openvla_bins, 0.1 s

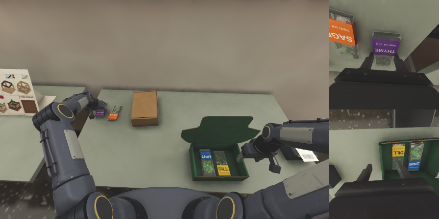R 374 224 645, 0 64 77, -100 1 -1, 72. L -446 -1 1004, -3 26 96, -100 6 -5, 58. Base. Head 0 50. Camera 1588, 0 -64 -77

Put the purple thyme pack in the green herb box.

128 128 128 128 128 128 166 130 121 112 128 128 128 129 128 128 128 128 128
